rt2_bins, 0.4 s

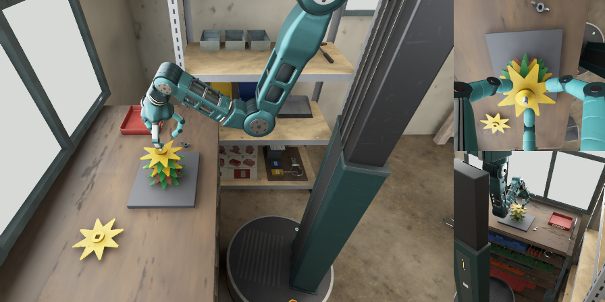R 471 44 981, 0 0 -100, -94 33 0, 56, tips 0 -36 142, 31 18 143, -31 18 142. Base. Camera 118 628 1518, 17 -72 -67, -97 -23 0

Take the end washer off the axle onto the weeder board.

0 129 146 116 128 129 135 158 128 128 128 128 128 128 128 128 128 128 128 128
